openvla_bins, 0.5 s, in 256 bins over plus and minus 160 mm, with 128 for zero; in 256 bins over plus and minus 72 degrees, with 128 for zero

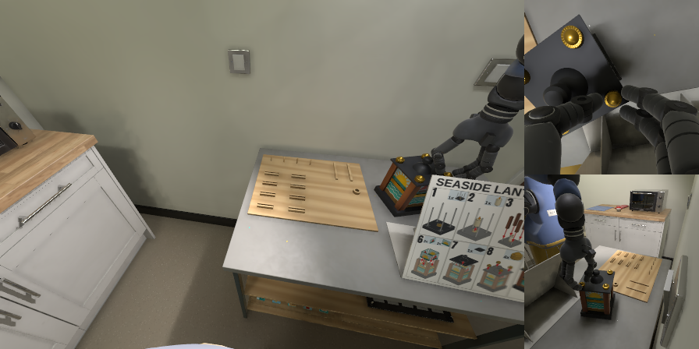R 582 -11 631, 1 74 67, 90 29 -33, 23, tips 0 -23 176, 15 22 178, -15 23 178. Base. Camera 612, 0 -74 -68

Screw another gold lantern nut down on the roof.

128 129 129 128 98 101 40 128 128 128 128 128 128 128 128 128 128 128 128
